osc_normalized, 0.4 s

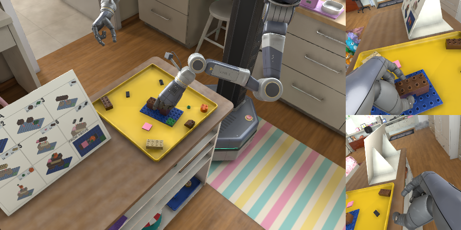R 520 -332 165, 21 79 -57, 97 -25 0, 23, tips 15 20 125, 15 73 125, 7 44 74, -10 41 66, -22 39 59. L 553 11 44, 10 -40 -91, -98 -22 -1, 21, tips 17 -22 123, 17 -72 125, 7 -45 63, -10 -43 56, -22 -42 51. Base. Camera 1109 572 916, -49 -42 -77, -68 73 3

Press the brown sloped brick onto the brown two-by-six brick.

[0.000, 0.000, 0.000, 0.000, 0.000, 0.000, 0.52, 0.000, 0.000, 0.000, 0.000, 0.000, 0.000, 0.000, 0.000, 0.000, 0.000, 0.000, 0.000, 0.000, 0.000, 0.000, -0.036, 0.180, 0.165, -0.055, -0.003, -0.049, 0.51, -0.007, -0.003, 0.003, -0.008, -0.005, 0.000, 0.000, 0.000, 0.053, 0.000, 0.003, 0.034, -0.001, 0.005, 0.015, 0.000, 0.000, 0.000]
